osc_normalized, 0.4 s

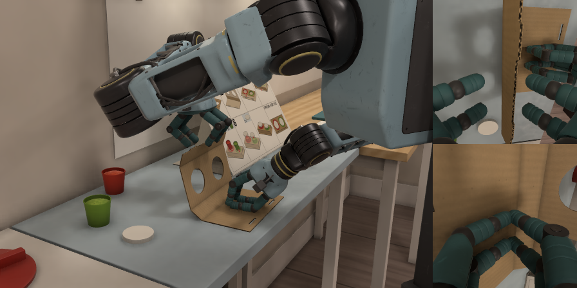R 379 139 872, 57 44 -70, 55 43 71, 0, tips 18 1 128, 19 11 132, -19 10 132, -19 1 127. L 448 192 988, -14 -11 -98, -79 -59 18, 38, tips 19 27 112, 19 -27 111, -19 -27 111, -19 27 112. Base. Camera -490 626 1307, 86 -43 -29, -45 -90 0

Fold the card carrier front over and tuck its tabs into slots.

[-0.018, -0.013, 0.102, 0.000, 0.000, 0.000, 1.00, 0.000, 0.000, 0.000, 0.000, 0.000, 0.000, 0.000, 0.006, 0.004, 0.000, 0.000, 0.000, 0.142, 0.108, 0.081, -0.031, 0.035, -0.001, -0.01, 0.000, 0.055, 0.045, 0.000, -0.054, 0.045, 0.000, -0.054, 0.045, 0.000, 0.054, 0.045, 0.000, 0.000, 0.000]
